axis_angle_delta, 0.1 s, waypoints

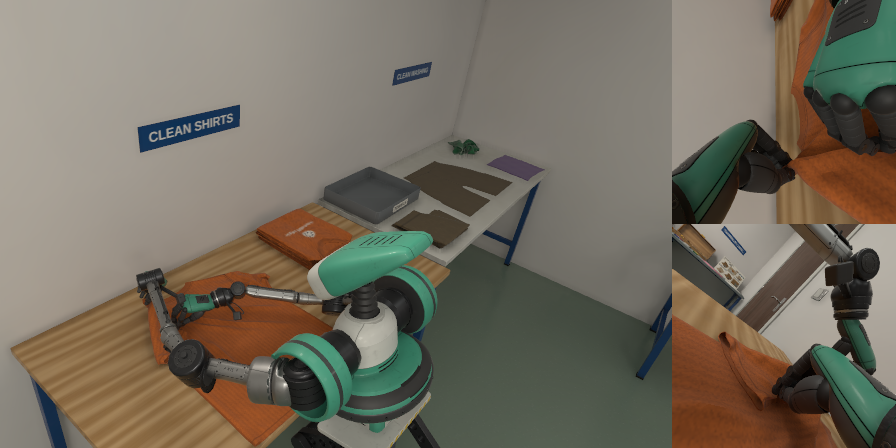R 650 163 829, 32 53 -79, 28 74 61, 0, tips 13 50 122, 22 46 124, 2 47 125, -13 47 122, -28 49 110. L 766 184 879, 38 22 -90, -50 86 0, 0, tips 14 -38 125, 20 -52 126, 4 -50 127, -12 -47 122, -27 -49 110. Base. Camera -381 822 1964, 49 -70 -51, -77 -63 11

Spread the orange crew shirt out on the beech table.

right position: 0.0 -0.7 0.4; rotation: 0.70 0.19 0.68 0.1; thumb: 0.5 2.3 -1.2; index: -0.4 -1.6 -0.7; middle: 0.3 -0.9 -0.5; ring: 0.0 0.0 0.0; little: 0.0 0.1 0.0
left position: 0.0 0.0 0.0; rotation: -0.85 -0.16 0.50 0.8; thumb: 0.4 -3.5 -1.7; index: 0.0 2.0 -0.9; middle: 0.1 1.1 -0.6; ring: 0.0 0.0 0.0; little: 0.0 0.0 0.0
base: 0.0 0.0 0.0
